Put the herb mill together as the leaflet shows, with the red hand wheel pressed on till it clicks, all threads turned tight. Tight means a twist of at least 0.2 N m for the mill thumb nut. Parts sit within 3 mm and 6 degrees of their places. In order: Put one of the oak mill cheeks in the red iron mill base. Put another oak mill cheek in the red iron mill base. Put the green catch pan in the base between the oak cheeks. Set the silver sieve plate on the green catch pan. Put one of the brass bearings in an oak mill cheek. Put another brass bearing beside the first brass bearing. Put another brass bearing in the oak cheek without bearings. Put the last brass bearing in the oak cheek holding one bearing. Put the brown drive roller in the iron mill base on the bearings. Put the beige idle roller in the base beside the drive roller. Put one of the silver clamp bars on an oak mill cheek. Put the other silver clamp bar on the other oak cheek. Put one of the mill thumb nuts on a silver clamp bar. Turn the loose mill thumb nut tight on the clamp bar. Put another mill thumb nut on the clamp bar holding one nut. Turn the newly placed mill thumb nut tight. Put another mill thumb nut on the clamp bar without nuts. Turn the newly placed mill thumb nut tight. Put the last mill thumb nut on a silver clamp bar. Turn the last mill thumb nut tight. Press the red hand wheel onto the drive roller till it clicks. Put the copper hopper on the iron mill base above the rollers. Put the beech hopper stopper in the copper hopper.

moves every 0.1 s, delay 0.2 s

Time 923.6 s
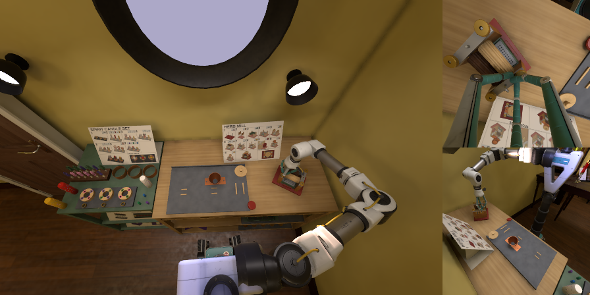C557 R599762370501600502401500513011t500486699i494494692m489508699e629658290

Ri550533511
R492500490499499500500i549533511
R498497497500500500500i548533510
hold
hold
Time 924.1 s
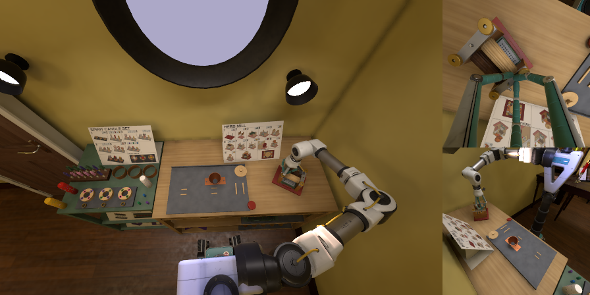C557 R599762371501600503401500514007t500486699i500498694m488507699e629658290

hold
Ri541529507
hold
Ri540529507
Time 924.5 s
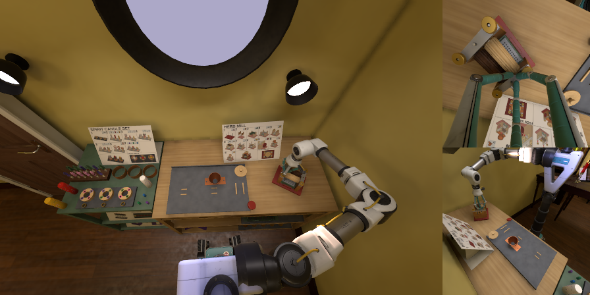C557 R601761373501600504401501515011t500486699i506503698m488507699e629658290

Rt500495500i545532505m495503500
Rt500489500i550535503m491505500
Rt500488500i552536503m489506500
hold
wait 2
